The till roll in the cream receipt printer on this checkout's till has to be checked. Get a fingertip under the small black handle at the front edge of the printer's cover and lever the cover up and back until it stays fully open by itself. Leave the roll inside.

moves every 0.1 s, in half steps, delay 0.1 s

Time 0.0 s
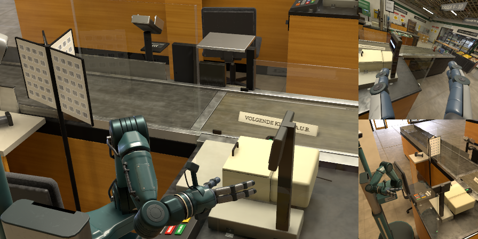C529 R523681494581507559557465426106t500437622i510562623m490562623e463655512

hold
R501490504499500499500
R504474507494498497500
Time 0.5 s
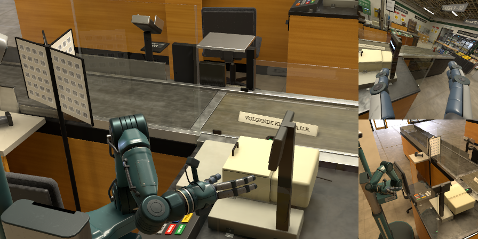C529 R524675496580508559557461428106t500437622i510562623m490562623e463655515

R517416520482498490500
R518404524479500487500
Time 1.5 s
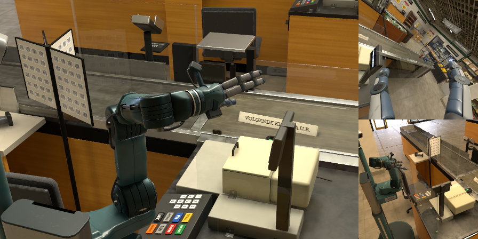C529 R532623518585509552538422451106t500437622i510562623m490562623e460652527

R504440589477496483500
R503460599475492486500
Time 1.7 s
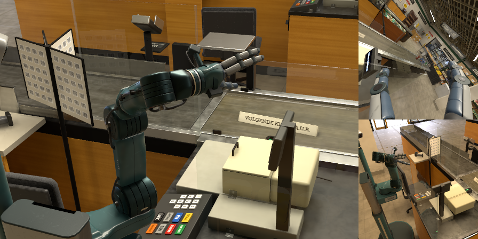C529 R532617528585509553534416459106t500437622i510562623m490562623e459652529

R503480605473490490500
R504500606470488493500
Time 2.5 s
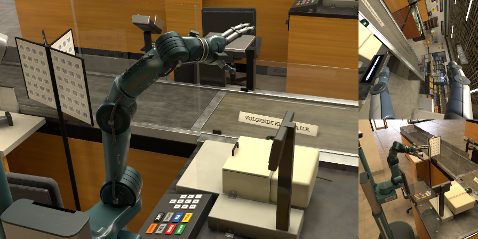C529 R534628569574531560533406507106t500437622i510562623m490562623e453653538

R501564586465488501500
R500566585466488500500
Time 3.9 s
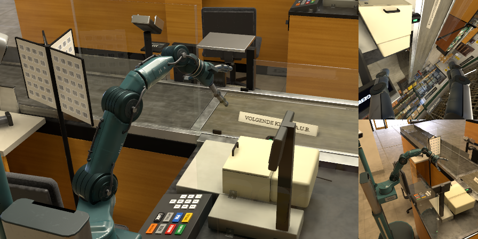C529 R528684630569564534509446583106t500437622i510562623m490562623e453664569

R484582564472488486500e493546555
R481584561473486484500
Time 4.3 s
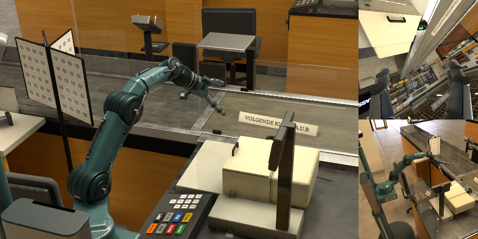C529 R524703645573562528495463593106t500437622i510562623m490562623e451673580

R484590555477484483500
R480590554477482483500
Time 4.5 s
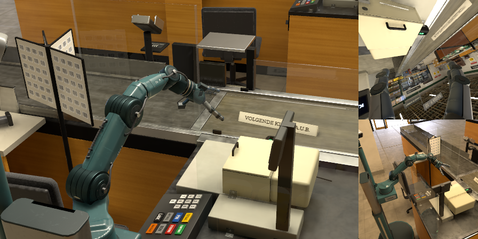C529 R523712651575560527487473595106t500437622i510562623m490562623e451679585

R477584548480482483500
R479576541484484484500
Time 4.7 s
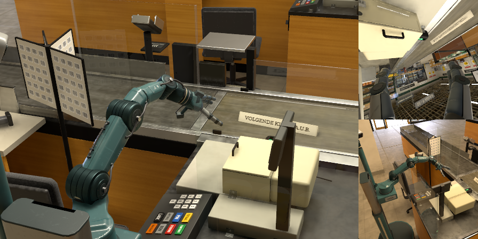C529 R519724658577557528478483596106t500437622i510562623m490562623e450685590

R483562531489486489500
R490544521492488491500
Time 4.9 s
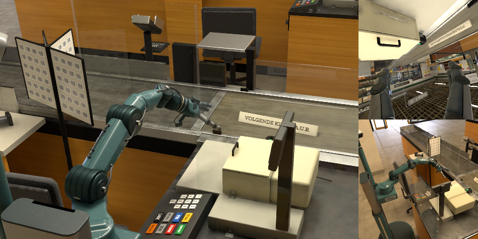C529 R518729661578555529474487596106t500437622i510562623m490562623e449690592

R493526510494492494500
hold
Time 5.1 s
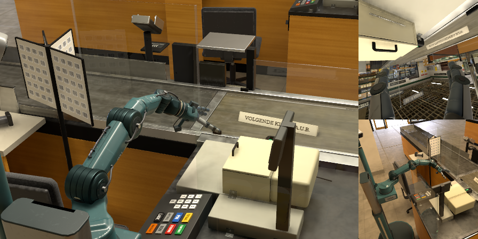C529 R517733663579554530470490595106t500437622i510562623m490562623e449692593

R500500497500500500500
hold
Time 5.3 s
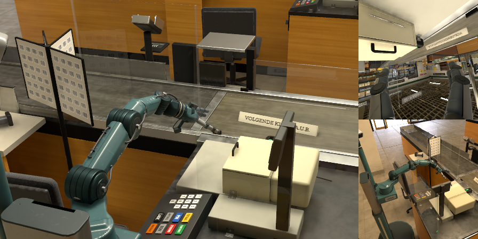C529 R517733663579554530470490595106t500437622i510562623m490562623e449693593

hold
Rt500497499i500503499m500503499
Rt500489494i500512494m500512494
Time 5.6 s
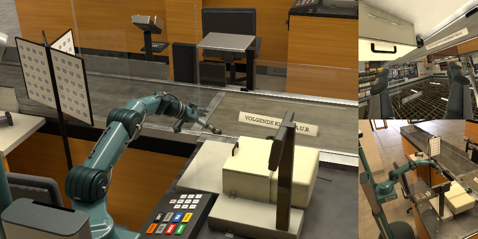C529 R517733663579554530470490595106t500436622i510563623m490563623e449693593

Rt500479486i500522486m500522486
R501498496t500474480i500527480m500527480
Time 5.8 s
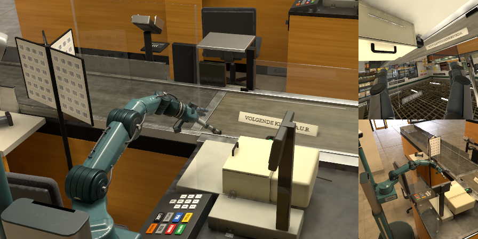C529 R517733663579554530470490595106t500423615i510576616m490576616e449693593

Rt500479482i500522482m500522482
hold
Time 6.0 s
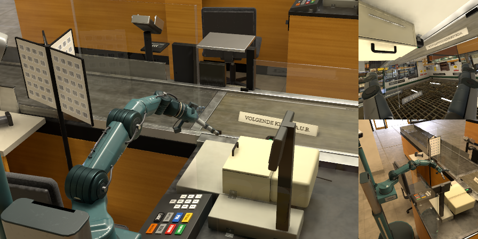C529 R517733663579554530470490595106t500412605i510588607m490588607e449693593

hold
hold
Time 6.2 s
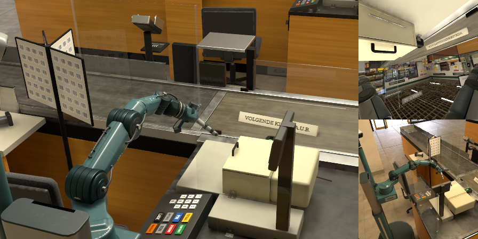C529 R517733663579554530470490595106t500407600i510593602m490593602e449693593

R501500496
R503510500499496496500
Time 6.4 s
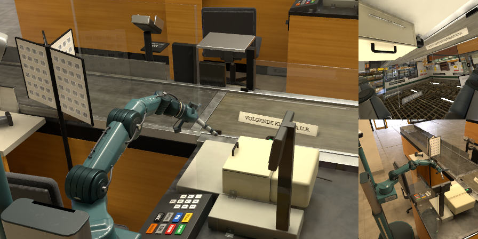C529 R517733663579554530470490595106t500407600i510593601m490593601e449693593

R504524504496494490500
R506542511496490484500
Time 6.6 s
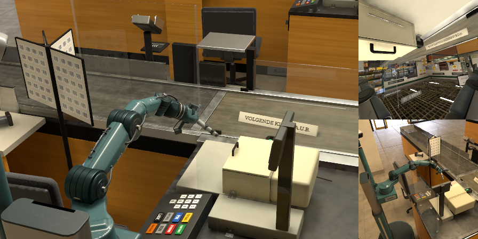C529 R518735663580552531468493594106t500407600i510593601m490593601e449695594

R510556516496488482500
R517564517494488483500
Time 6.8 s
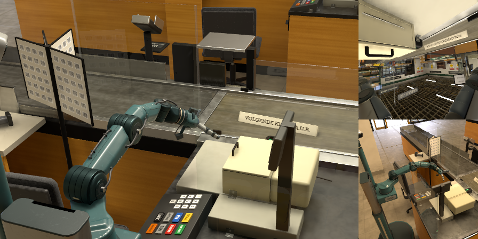C529 R518741666582547534463497593106t500407600i510593601m490593601e449701595

R527566516496488484500
R532558510497492489500
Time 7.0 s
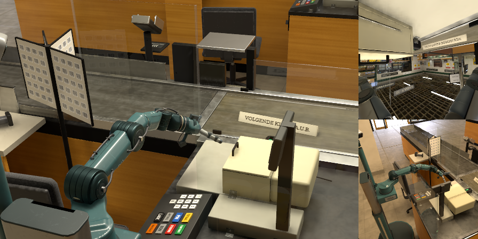C529 R521748668583543536459501591106t500407600i510593601m490593601e451709596

R535544504499496493500
R534526494
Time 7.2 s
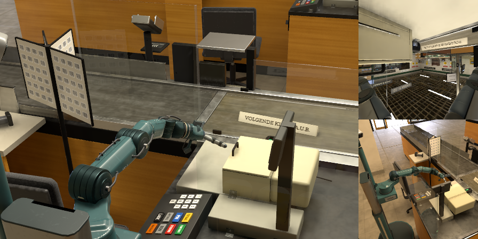C529 R525753669583541537458503591106t500407600i510593601m490593601e454715597

R530512487
R525502486500498500500
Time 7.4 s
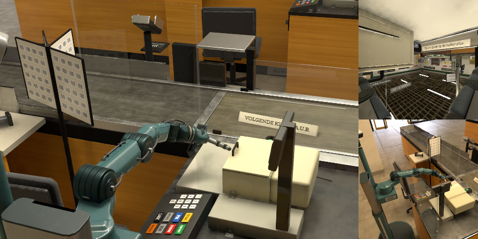C529 R528755668584541537458503591106t500407600i510593601m490593601e457716596

R523500486
R517496489503500500500
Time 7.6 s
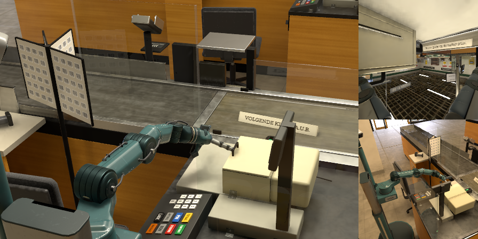C529 R531755667583541537458503591106t500407600i510593601m490593601e458716596

R511490492504502501500
R507484496506502503500
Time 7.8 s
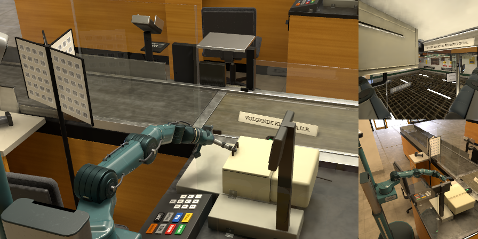C529 R532754667583540538458501591106t500407600i510593601m490593601e459716595

R507478496507504504500
R507468496511506506500
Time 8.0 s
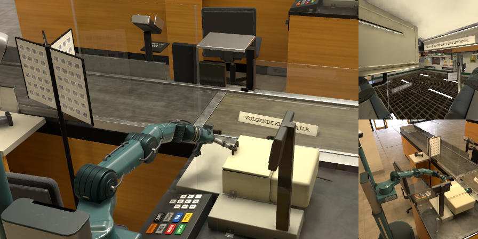C529 R533752667583541537460498592106t500407600i510593601m490593601e459715595

R510460496516508507500
R516448493521510510500t500499499
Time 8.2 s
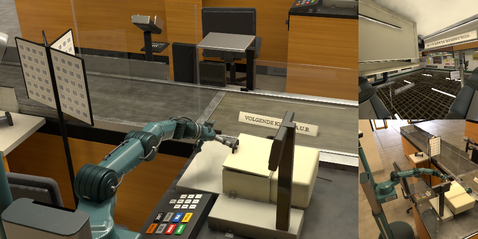C529 R533749667583541537462492592106t500407600i510593601m490593601e460713595

R520438492527512513500
R524432487530512516500
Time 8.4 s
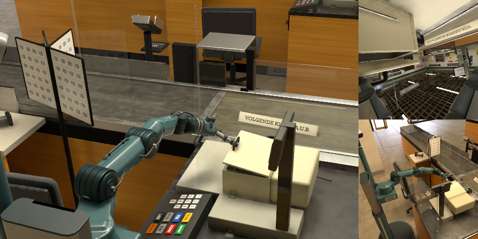C529 R535742666583541538467482593106t500407600i510593601m490593601e461709595

R528432486530512516500
R531432483530512516500
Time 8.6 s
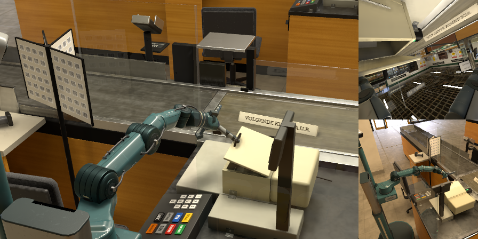C529 R539733665582542539474466591106t500407600i510593601m490593601e462705594

R534434480532512516500
R537436477532512516500t500498497
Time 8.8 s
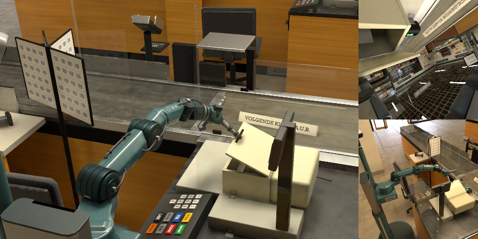C529 R542728664582542540479457588106t500407600i510593601m490593601e465701592

R540438475532512516500
R541440473532512516500
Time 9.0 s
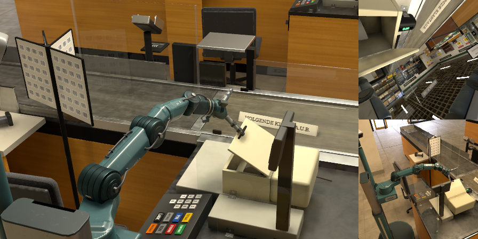C529 R546722662581542541486445583106t500406599i510593601m490593601e467697590

R543442469532512513500
R545446466532510513500
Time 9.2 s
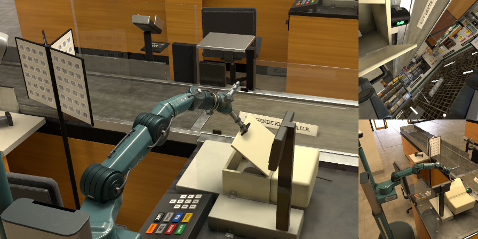C529 R550715659581541542493435576106t500407599i510593601m490593601e470694588

R548450463534510514500
R552452462534510514500
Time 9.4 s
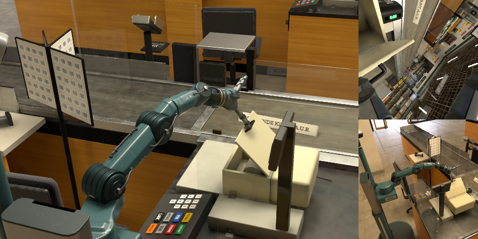C529 R557709655580539545501424564106t500407599i510593601m490593601e474692585

R554456461532510513500
R554462458532510513500
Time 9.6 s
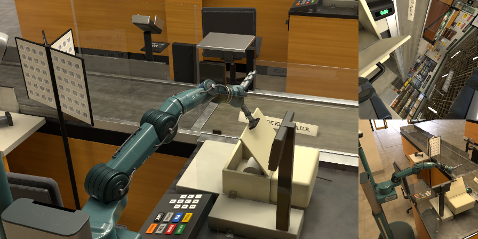C529 R561705652580538546506418557106t500407599i510593601m490593601e478690583

R552468456534510511500
R554472455534510511500
